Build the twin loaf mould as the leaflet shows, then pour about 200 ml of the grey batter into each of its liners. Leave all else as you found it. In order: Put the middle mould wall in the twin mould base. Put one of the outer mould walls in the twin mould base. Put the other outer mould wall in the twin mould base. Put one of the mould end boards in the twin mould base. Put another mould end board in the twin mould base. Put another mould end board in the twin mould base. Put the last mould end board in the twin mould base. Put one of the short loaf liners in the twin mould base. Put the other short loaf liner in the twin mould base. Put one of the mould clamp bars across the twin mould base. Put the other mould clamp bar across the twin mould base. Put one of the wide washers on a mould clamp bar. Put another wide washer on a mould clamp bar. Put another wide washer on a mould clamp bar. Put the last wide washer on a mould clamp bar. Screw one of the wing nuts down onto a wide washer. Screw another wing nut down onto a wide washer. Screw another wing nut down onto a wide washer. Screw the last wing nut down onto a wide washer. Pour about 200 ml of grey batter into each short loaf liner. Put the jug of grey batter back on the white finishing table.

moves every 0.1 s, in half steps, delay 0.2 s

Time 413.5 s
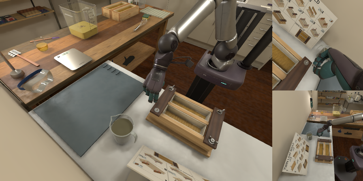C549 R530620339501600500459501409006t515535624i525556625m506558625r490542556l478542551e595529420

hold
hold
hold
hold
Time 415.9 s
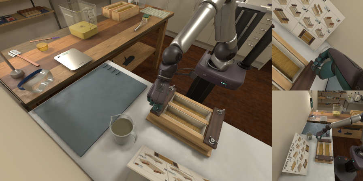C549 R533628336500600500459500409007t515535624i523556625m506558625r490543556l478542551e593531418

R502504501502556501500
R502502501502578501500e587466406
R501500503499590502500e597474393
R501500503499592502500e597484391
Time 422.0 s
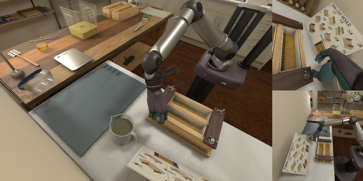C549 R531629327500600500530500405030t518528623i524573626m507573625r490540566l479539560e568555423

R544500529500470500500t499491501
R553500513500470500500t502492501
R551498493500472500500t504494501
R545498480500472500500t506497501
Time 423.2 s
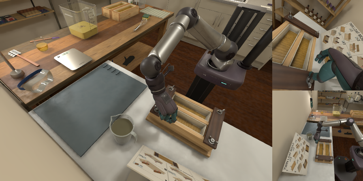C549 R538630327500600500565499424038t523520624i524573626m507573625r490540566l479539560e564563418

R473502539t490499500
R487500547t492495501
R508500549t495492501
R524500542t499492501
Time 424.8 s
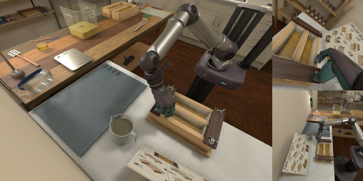C549 R539630335500600499565500424041t517517625i524573626m507573625r490540566l479539560e566559425

R490500502i500493500m500495500
R485500505i500493500m500495500
R484500506i500493500m500495500
R484502506i500493500m500495500
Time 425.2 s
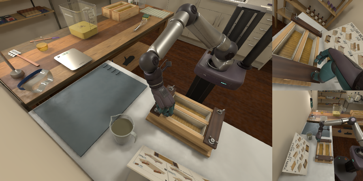C549 R538630335500600499565499424033t515518625i524566626m506568625r490540566l479539560e565560425

R484502506i500493500m500495500
R485502505i500493500m500495500
R487500505i500493500m500494500
R492500503i500494499m500494499
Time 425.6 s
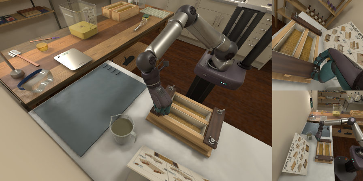C549 R535630336500600499565499424026t515518625i524557626m506561626r490540566l479539560e565561425

R495500502500514500500m500494500
R500500500500552500500t500506499i499496499m500498499e521468533
R500500500502592501500t500511499i499496499m500497498r500500499l500500499
R501500498502618501500t501515498i498494498m500495497r500500497l501500497
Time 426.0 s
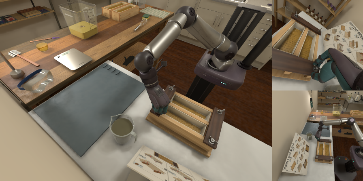C549 R534631336500600499564499424020t515518625i524551626m506557626r490540566l479539560e564562424

R501500498500630500500t501514497i498493497m499493496
R498500499499636502500r500500497l501501497
R497500501499634502500t501509497i499495498m499491497r500500497l501501497
R496500500499622502500t502510497i500498499m500490497
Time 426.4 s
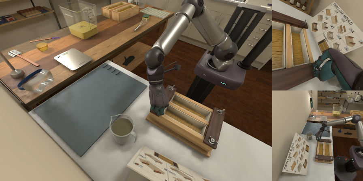C549 R534631335500600501517501401006t515530624i523546624m507557625r490540563l479539557e573550430

R497500503499610502500t502511497r500500497l500500498
R496500505499602502500m499490497l500500498e620438379
R497500507499598502500t503512497r500501497l500500498e613458380
R497500507499598502500e601476384
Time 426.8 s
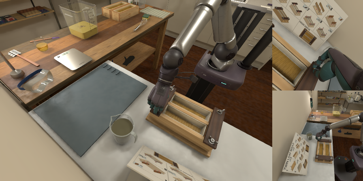C549 R533631334501600501446501416004t514530623i523543623m507556625r490540560l479540554e596530413

R496500509499598502500e593490385
R497502507500600500500t505511497m499488495r499501499l500501499
R497500507502602501500
R498502506502612501500
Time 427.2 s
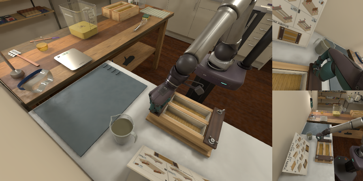C549 R533630334500600499411500454004t513531623i523543623m506557627r490541557l479540552e611527396

R498502506504622502500t506512497r500501499l500501499
R497502507504632502500
R500502506504632502500t508513497i500501501m498486494r500501499e500568400
R502502505503602499500
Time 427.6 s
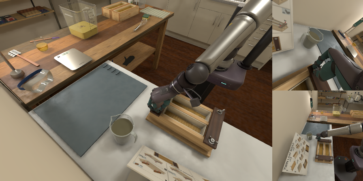C549 R532630334500600499400500502005t512529624i522542622m507558627r490542557l478541551e618530383

R502502505503562499500
R505502504t511514496i499496498r500501500
hold
Rt513514496i499498499m499486493
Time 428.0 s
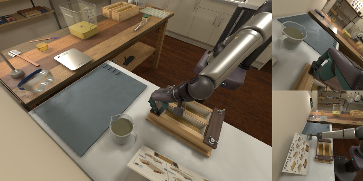C549 R531630335499600500418499558007t509529624i522543623m506558627r490542556l478542551e618539371

hold
R506502502501500498500t511511498m499488495
R506502502501482498500t504504500m499495499
R506502500501458498500t500499500m499501500
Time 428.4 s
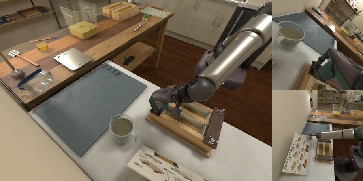C549 R531630335499600500420499559005t510529623i521540622m507558627r490543556l478542551e618539370

R506502500501440498500t500497500i501502501m499503500
R508502501501432498500t500495499i501505500m500505499
R506502502501446498500t502490500i503526501m500513498r500500503l500499501
R506500502500466500500t504496501i502529501r500498506l501498505
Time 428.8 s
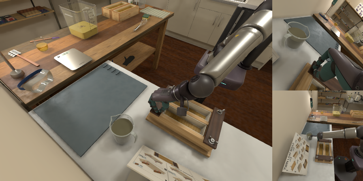C549 R531630335500600500407500537010t509526623i522543623m506561627r490543556l478542551e619535375

R501500503t504502501i501527500m500505499r500499504l500499504
Rt503504501i500509501m500499500r500498505l500499503
Rt502503500i500499502l501498503
Rr500498503
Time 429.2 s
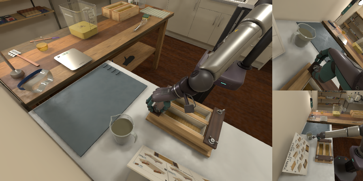C549 R532630335500600500403500524033t513523624i524572623m506570625r490542561l478540555e619533378

Rt501501500r500500502l501499502
Rr500500502
Ri500499500l500501501
hold
Rl500501501
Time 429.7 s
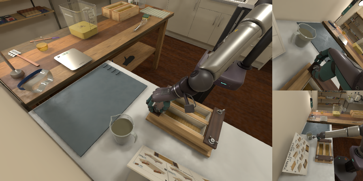C549 R532631335500600500403500523028t515525624i524568625m506569625r490540566l479539559e619533378

R498500504
Rl500500501
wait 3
R501470503
R501442503
R501422503
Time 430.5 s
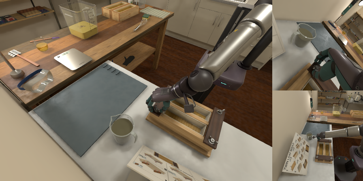C549 R532631335500600500403500523028t515525624i524568625m506569625r490540566l479539559e619533378

R500422504
R500446504
R499468502
hold
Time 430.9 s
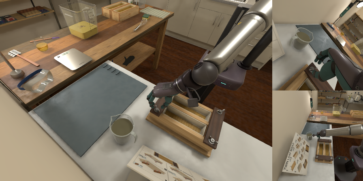C549 R532621335500600500403500523028t515525624i524568625m506569625r490540566l479539559e621530382

hold
hold
hold
Rt500498500i500504500
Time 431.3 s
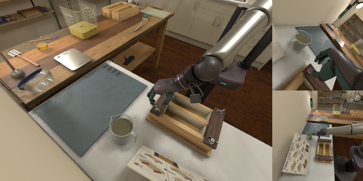C549 R532617335500600500403500523028t515525624i524568625m506569625r490540566l479539559e621529384

Rt500484502i500520500m500510501r500499505l500500501
Rt499464498i499538495m500528499r498509529l500500515
Rt499451488i498551484m499545491r495543547l497521540
Rt499458483i497536485m498547484r494580534l492563538
Rt499474484i498523486r497573510l490582507
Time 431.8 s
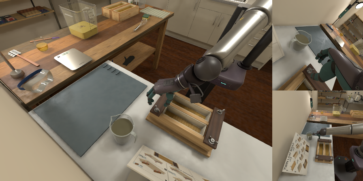C549 R532617335500600500403500523061t515509626i524589625m506581626r490540576l479538564e621529384

Rt501489491i499509494m499516491r502542493l494560486
Rt501495495m499507495r503517492l499525484
Rr502510495l500507493
R493498497506492502500t501507507i500489510m500488510r501493508l503490509
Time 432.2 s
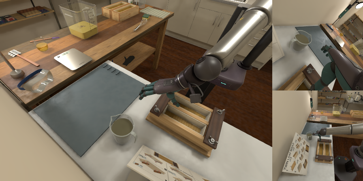C549 R532617335500600500403500523096t514466608i521628608m504627611r485621610l469617592e621529384

R477500488514480504500t500512510i500488510m500488510r500490509l502489510
R459500474525464508500i500486510m500487509r500488509l502489509
R441502465536450513500t500509505m500489507r500494504
R431502458543440516500i500494504m500495503r500495503l500496503
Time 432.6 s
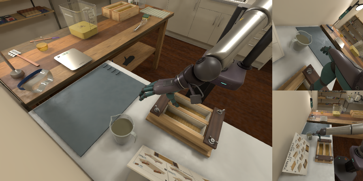C549 R530617334498600504402498518096t515472614i521619616m504620617r487619614l472612596e619530382

R426502454547436517500t500504502i500495503m500495503r500495503l500498502
R424502453547434517500t500504502
R424502453547432517500t500504503m501500500
R424504453547432517500t500499499i500496502m500498501
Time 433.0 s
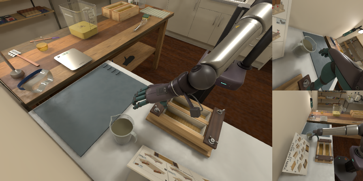C549 R519618328486596524402490485096t515480619i521611621m504611622r487612619l472608599e614536376

R423504455549430518500t500498499i500499501m500499501
R423504455548432520500t500502501
R424504458546432519500i500501499
R436514462541440517500
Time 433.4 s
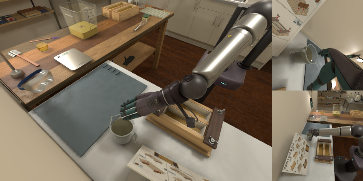C549 R508618321469587538413490452096t515481619i521608623m504610623r487611620l472608600e608541373

R451530473530454512500
R468534484520470508500
R483526493
hold
